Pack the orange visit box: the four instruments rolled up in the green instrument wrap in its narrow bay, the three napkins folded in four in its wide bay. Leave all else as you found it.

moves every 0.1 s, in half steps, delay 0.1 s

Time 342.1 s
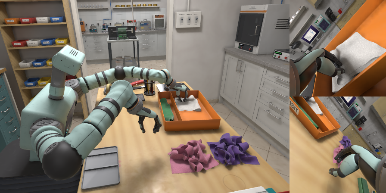C525 R502608412500600500599500514030t513518605i518560606m504560606e447581343 L555629521515599501401515492008t513471605i518450605m504451605e455589546

hold
L496502500
hold
Lt500505500
L496500500
L497494499
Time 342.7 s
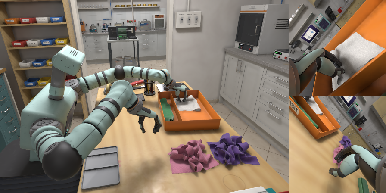C525 R502608412500600500599500514030t513518605i518560606m504560606e447581343 L554629521514599501401514492008t513471605i518450605m504451605e455589547

L498484501
L498472501501500502500
L496462500t500499500i500501500m500501500
L496460500t500493498i500503499m500502499
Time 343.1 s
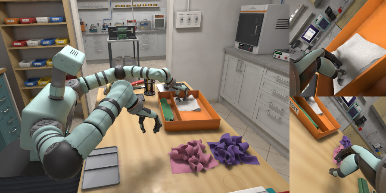C525 R502608412500600500599500514030t513518605i518560606m504560606e447581343 L554626521514599501401514492012t513476605i518450605m504451605e455588546

L497462502498500501500t501488497i500506498m500504498
L496462500499502503500t500497500i500499500m500499500
L495462503
L495462503500504500500
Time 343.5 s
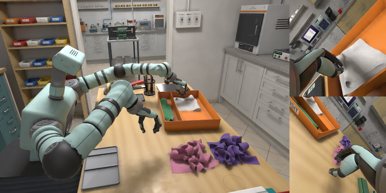C525 R502608412500600500599500514030t513518605i518560606m504560606e447581343 L554619521513599501401513492001t513468603i518454604m504453604e455585544

L493462504500504500500
L490462504
L492462505501502502500
L492470505499504503500
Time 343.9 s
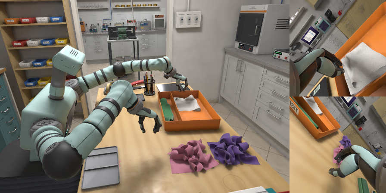C525 R502608412500600500599500514030t513518605i518560606m504560606e447581343 L553610521512599501401512494007t513470604i518451605m504451605e455582543

L492478503
L494488502
hold
hold
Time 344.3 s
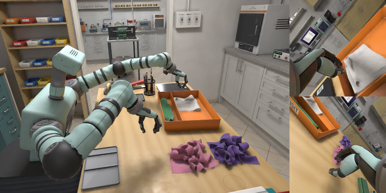C525 R502608412500600500599500514030t513518605i518560606m504560606e447581343 L553606522511599501401511496007t513471604i518451605m504451605e455581542

L486494490500502500500t500506500i500494500m500494500
L475490476500506500500t500512500i500489500m500488500
L462488460501510502500t500512500i500488500m500488500
L453486449499512503500e487482513
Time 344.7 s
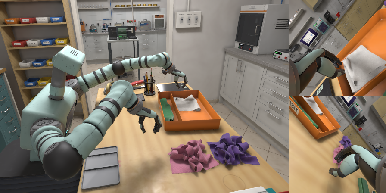C525 R502608412500600500599500514030t513518605i518560606m504560606e447581343 L550605519511599501401511498017t513475604i518445605m504445605e454580544

L449488447499512503500t500504500
L448490445498514504500
L450490444499514506500
L451492446500512504500
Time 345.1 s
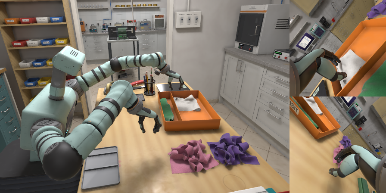C525 R502608412500600500599500514030t513518605i518560606m504560606e447581343 L540603508509600500401509508033t513483604i518438605m504438605e450575548

L450492444499514503500
L450494444499514503500
L451496446499514506500
L451498446499514506500
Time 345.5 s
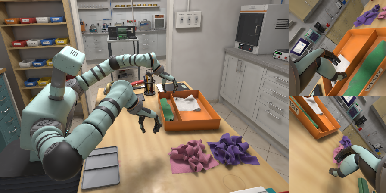C525 R502608412500600500599500514030t513518605i518560606m504560606e447581343 L531602497508600500402508516033t513484604i518437605m504438605e448573549

L452498443500516504500
L452500443500516504500
L451502446499516503500
L451504446501518502500e503492486
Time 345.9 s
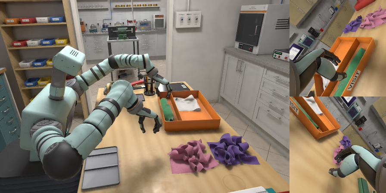C525 R502608412500600500599500514030t513518605i518560606m504560606e447581343 L520603483504600499404504529033t513484604i518437605m504437605e448571547

L451506446502518503500
L451508446500516504500
L452510443499516503500
L454510446499516503500
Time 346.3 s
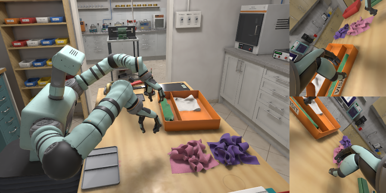C525 R502608412500600500599500514030t513518605i518560606m504560606e447581343 L509605470502600500409502541033t513484604i518437605m504438605e449569544

L461510458499512503500
L472506471499510503500
L483502485
L493498497
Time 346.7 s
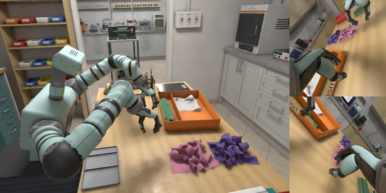C525 R502608412500600500599500514030t513518605i518560606m504560606e447581343 L501607460501600500413500549033t513484604i518437605m504438605e450568540

hold
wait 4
L499498503
hold
hold
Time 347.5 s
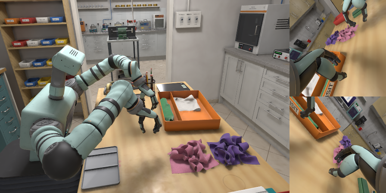C525 R502608412500600500599500514030t513518605i518560606m504560606e447581343 L501607460500600500413500550033t513484605i518437605m504438605e450569540

hold
B500496500
B500483500
B500468500
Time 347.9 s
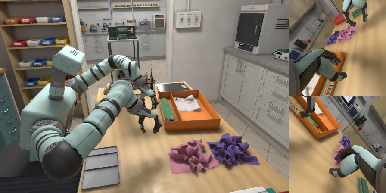C525 R502608412500600499599500514030t513518605i518560606m504560606e447581342 L501607460500600499413500550033t513484604i518437605m504438605e450569539

B500460500
B500460500
L499496498 B500469500
B500485500
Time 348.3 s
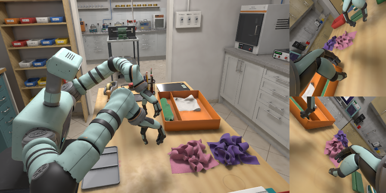C525 R504609393500600500599500514030t513518605i518560606m504560606e449581327 L504607441500600501413500550033t513484605i518437605m504437605e453569524

hold
hold
hold
hold
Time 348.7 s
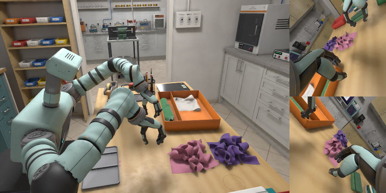C525 R504608394500600499599500514030t513518605i518560606m504560606e450581324 L504607442500600499413501550033t513484604i518437605m504438605e453569521

hold
hold
hold
hold
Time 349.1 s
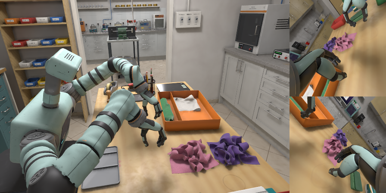C525 R504608392500600500599500513030t513518605i518560606m504560606e449581323 L504607440500600500413500550033t513484605i518437605m504438605e453569520

hold
R505498485t500499500i500501500m500502500 L503500486500498500500
R512498471502498499500i500502500 L509504470501496502500
R520498457501494497500 L519510455501492502500
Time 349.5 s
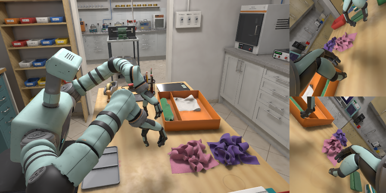C525 R505608391500600500599500514030t513518605i518561606m504560606e449581323 L504608439500600500413500550033t513484604i518437605m504438605e454569519

R524500449501494497500 L522514445501490502500
R528502451501494497500 L521516444502490503500
R527504457500494496500 L519518448501490502500
R526506467500494496500 L518520453501490502500
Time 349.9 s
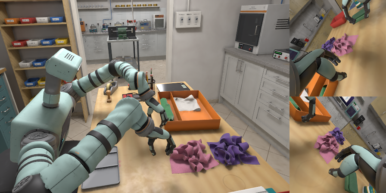C525 R512609380501600501598498519032t513517605i518562606m504562606e443582318 L510612426496600502410496543033t513484605i518437605m504437605e458570506

R527506476501494497500 L517522456501490502500
R530510483501492497500 L515526457500492500500
R530514488500492496500 L512530459500494500500
R531520492501492494500 L511534462500496500500
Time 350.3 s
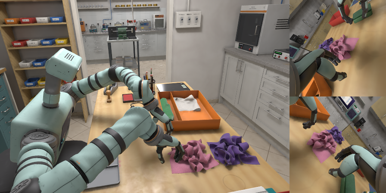C525 R518612374504600501597496524032t513517605i518562606m504562606e442584317 L514618416495600502407494537033t513484605i518437605m504437605e460573492

R530522495501492494500 L509534466500496500500
R522518498501492494500 L507530474
R513512501500494496500 L504526483500498500500
R504504502501496497500 L500522493
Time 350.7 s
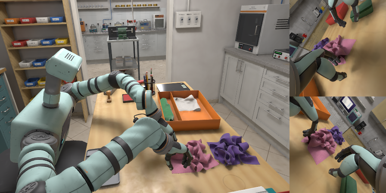C525 R524617373506600502595493529033t513517605i518562606m504562606e443586317 L516624410494600503407493535033t513484605i518437605m504437605e461578483

R499500503 L502516499
R497498502 L500512500
L498510501
L498508501
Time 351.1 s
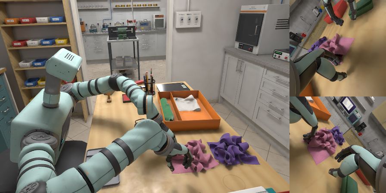C525 R525618373507600503595492531033t513517605i518562606m504562606e443587317 L517629408493600503406493534033t513484605i518437605m504437605e461581481

R498496501
hold
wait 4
R498496504 Li500499501
Lm500499500
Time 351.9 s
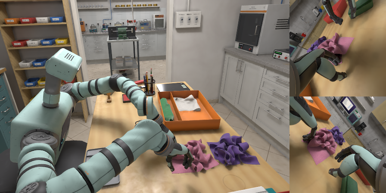C525 R525618373507600503595492531033t513517605i518562606m504562606e443587317 L517630408494600503406493534033t513484604i518438605m504438605e461582481

R497496502
L498500501
hold
L495500503
L493500507
L488500510
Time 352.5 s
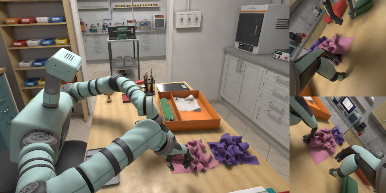C525 R525618373507600503595492531033t513517605i518562606m504562606e443587317 L517630408494600502406493534034t513484604i518438606m504437605e461582481

L484500512m500501500
L481500515
L478500514i500501499
L480500513e499492513
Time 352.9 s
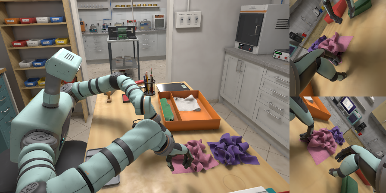C525 R525618373507600503595492531033t513517605i518562606m504562606e443587317 L515630410494600502406494534035t513484604i518436606m504437605e462580485

L481500515e498488511
L481500515i500501500e499492513
L481498515e500496514
L484498512e502502511
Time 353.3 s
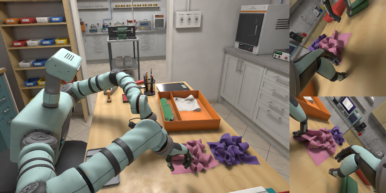C525 R525618373507600503595492531033t513517605i518562606m504562606e443587317 L511630413494600502406494534034t513484604i518437605m504438605e461577489

L487500509
L490500506
hold
hold
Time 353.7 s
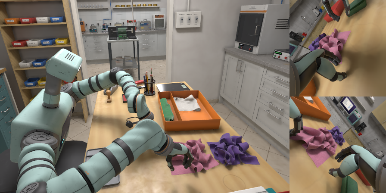C525 R525618373507600503595492531033t513517605i518562606m504562606e443587317 L508630414494600502406494534034t513484604i518437605m504438605e461576491

hold
Li500501501
R499498506 L497496502
R499502510 L497488502499498498500
R502506515 L498482501498498497500
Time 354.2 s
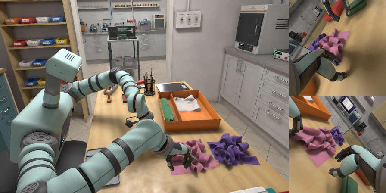C525 R525618374507600503595492531033t513517605i518562606m504562606e444587317 L508630415494600502406493534034t513484604i518437606m504438605e461576491

R502510522 L500476500498498494500
R503514527 L510476496497494492500i500500499
R502514529 L527482490495490489500
R503514527 L538488485496490486500
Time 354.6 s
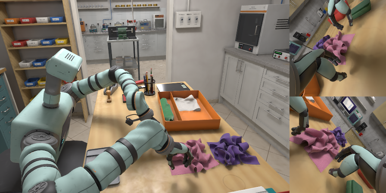C525 R526621378507600503595492531033t513517605i518562606m504562606e447588319 L510626414498600501405498532033t513484604i518438606m504438605e460574491

R502516522 L537492484496490486500i500499500
R500520514 L526502488497492488500
R497524507 L510518496
R497524502 L498524501
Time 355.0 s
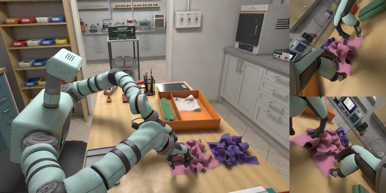C525 R527626382507600503595492531033t513517605i518562606m504562606e450590321 L518626410507600498403508524034t513484604i518437605m504438605e460576485

R498518504 L497518502
R498510504 L498510501
L498504501
R497498499
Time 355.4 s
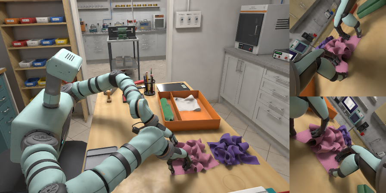C525 R527630382507600503595492531032t513517605i518562606m504562606e450592320 L518630410508600498403508524034t513484604i518437605m504438605e461578485

hold
R498498501t500499500
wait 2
R499498503
R502498503t499498500 L501498502t500501500
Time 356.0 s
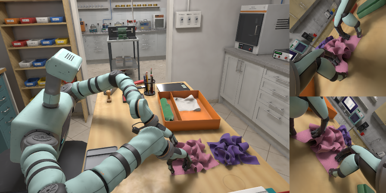C525 R527630382507600503595492531032t513517604i518562606m504562606e450592320 L518630410508600498403508525033t513484604i518437605m504438605e461578485

R504498502 L503498501
R507498503 L503500501
R508498505 L503498501
R505498504t500501500 L504498500
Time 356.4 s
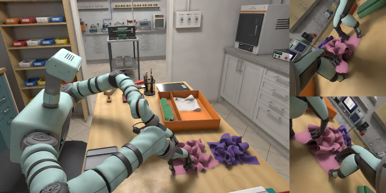C525 R528630383507600503595492531034t512515604i518562606m504562606e451592321 L519630410508600498403508525035t512486604i518437605m504438605e461579485

R504498502 L504498500t501498500
R504498502 L501498502
hold
Rt501502500 Lt501498500
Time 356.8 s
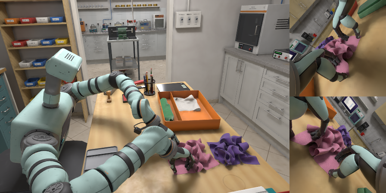C525 R530630383507600503595492531034t512515604i518562606m504562606e452592322 L520630410508600498403508525035t513485604i518437605m504438605e461579484

hold
Lt500497500
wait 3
R499500503497500507500 L501500502502498506500
R499502503496500512500 L501502502503500512500
R499502503496500509500 L498502501502500511500t499500500
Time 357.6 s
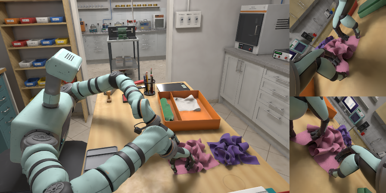C525 R530630383505600502595494531033t513517604i518562606m504562606e453592322 L520630410506600499403506524033t513483605i518437605m504438605e461580483

hold
hold
Rt500500501 Lt500501500
Rt500501501i500497500m500498500 Lt500499500i500501500m500501500
